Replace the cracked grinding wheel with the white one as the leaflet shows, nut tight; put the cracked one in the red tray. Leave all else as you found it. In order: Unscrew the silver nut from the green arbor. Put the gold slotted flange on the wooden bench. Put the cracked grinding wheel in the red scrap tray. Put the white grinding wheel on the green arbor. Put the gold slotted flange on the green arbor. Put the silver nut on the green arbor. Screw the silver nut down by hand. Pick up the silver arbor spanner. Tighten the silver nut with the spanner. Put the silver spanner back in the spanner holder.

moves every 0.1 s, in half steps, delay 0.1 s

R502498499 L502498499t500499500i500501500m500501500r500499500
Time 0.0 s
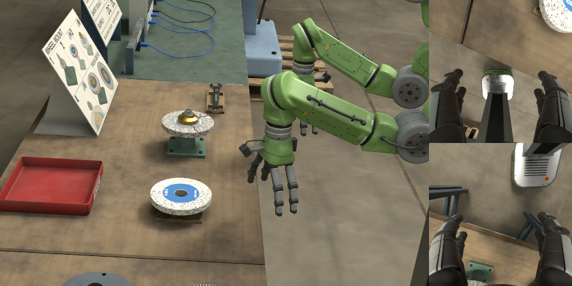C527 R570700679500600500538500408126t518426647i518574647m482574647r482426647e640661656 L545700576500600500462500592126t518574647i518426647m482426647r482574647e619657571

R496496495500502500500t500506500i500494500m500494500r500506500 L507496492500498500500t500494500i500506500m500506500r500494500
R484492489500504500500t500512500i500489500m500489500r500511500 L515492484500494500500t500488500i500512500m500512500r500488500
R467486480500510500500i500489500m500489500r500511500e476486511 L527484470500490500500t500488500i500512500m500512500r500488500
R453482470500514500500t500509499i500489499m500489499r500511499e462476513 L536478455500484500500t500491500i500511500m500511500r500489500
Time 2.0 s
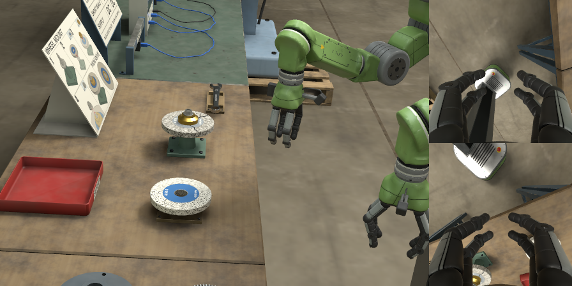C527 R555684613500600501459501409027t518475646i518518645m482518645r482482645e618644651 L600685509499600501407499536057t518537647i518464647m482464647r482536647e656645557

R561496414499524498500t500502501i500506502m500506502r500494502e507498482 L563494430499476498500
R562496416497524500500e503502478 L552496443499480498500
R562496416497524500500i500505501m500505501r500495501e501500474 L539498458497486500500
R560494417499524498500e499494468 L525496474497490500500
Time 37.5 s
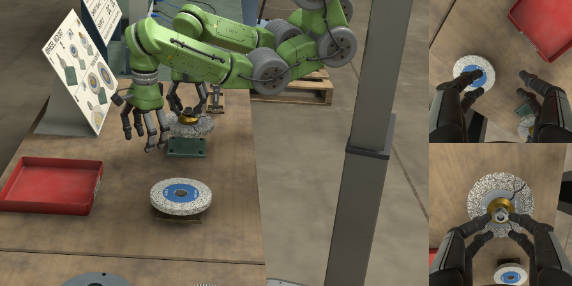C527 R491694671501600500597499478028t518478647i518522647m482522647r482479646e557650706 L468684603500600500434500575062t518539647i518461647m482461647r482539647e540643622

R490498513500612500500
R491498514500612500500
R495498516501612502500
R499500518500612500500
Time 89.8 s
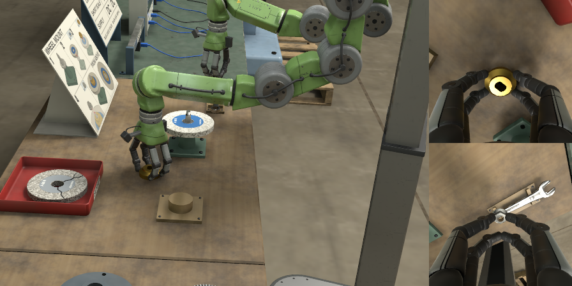C527 R511697750500600500548500588014t519485646i518516646m482507642r482496643e586645734 L469722635500600500434500575040t519528646i518472646m482472646r482528646e547656634

L503428500
L503408500
L504398505
L512402519
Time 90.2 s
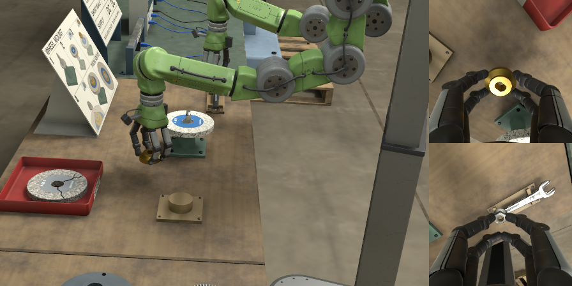C527 R511697750500600500548500588014t519485646i518516646m482507642r482496643e586645734 L469708635499600500434499575040t519528646i518472646m482472646r482528646e547652634

L523412538
L536438561
L547464580
L553482588
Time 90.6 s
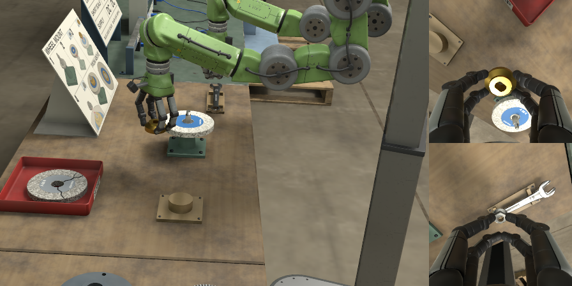C527 R511697750500600500548500588014t519485646i518516646m482507642r482496643e586645734 L473691643499600500434499575040t519528646i518472646m482472646r482528646e549645636

L554492592
L553498590
L550498587
L544498575
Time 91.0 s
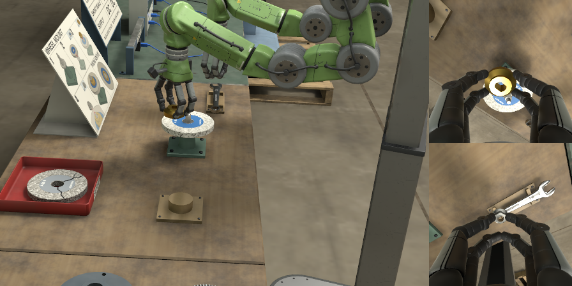C527 R511697750500600500548500588014t519485646i518516646m482507642r482496643e586645734 L485689662499600500434500575040t519528646i518472646m482472646r482528646e557646641

L536500558
L524506535
L512512516
L505510504
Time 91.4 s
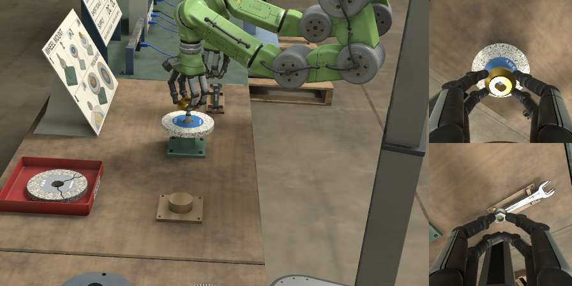C527 R511697750500600500548500588014t519485646i518516646m482507642r482496643e586645734 L492690675499600500434500575040t519528646i518472646m482472646r482528646e560648644

L503502500502500499500
hold
hold
hold
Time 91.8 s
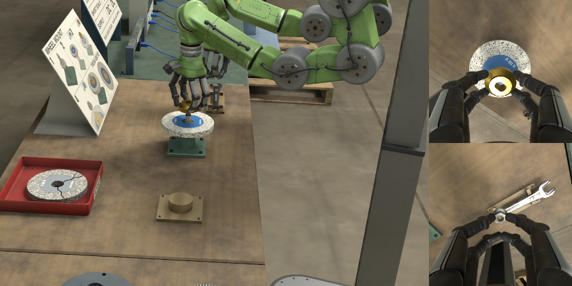C527 R511697750500600500548500588014t519485646i518516646m482507642r482496643e586645734 L492691676500600500434500575040t519528646i518472646m482472646r482528646e560649644

L503500498
L503504498
L503508498
L500508497
L502506499
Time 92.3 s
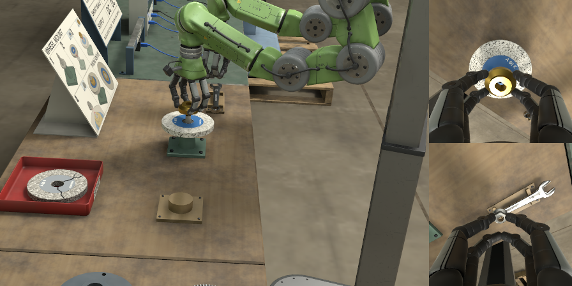C527 R511697750500600500548500588014t519485646i518516646m482507642r482496643e586645734 L492693676500600500434500575040t519528646i518472646m482472646r482528646e560650644

L502506499
L503508500
L503506500
L504506499
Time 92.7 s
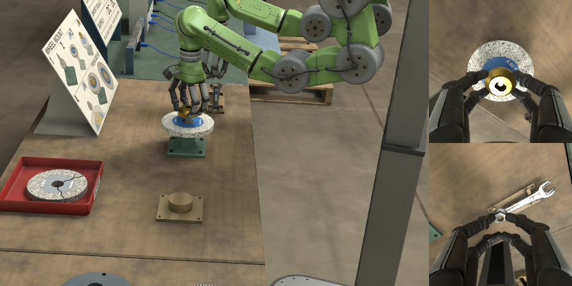C527 R511697750500600500548500588014t519485646i518516646m482507642r482496643e586645734 L492695675500600500434500575040t519528646i518472646m482472646r482528646e560651644

L503508498
L502510499
L502508499
L502508499
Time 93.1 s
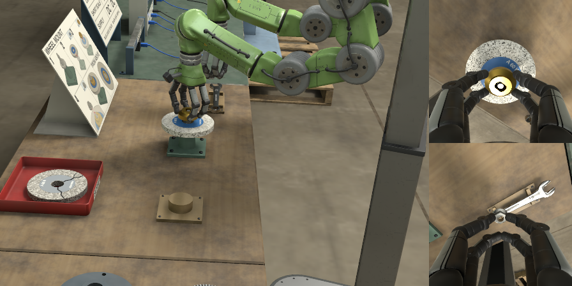C527 R511697750500600500548500588014t519485646i518516646m482507642r482496643e586645734 L492698676500600500434500575040t519528646i518472646m482472646r482528646e561652644

L502508499
L502506499
L502506499
hold
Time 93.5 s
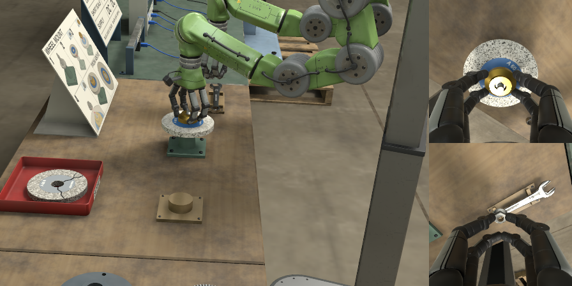C527 R511697750500600500548500588014t519485646i518516646m482507642r482496643e586645734 L492700676500600500434500575040t519528646i518472646m482472646r482528646e561653644

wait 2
L502500499t499489497i501517496m501518495r501483495
Lt500496499i500506499m500506499r500494499
Lt500501500i500499500m500499500r500501500
Lt500501500i500499500m500499500r500501500
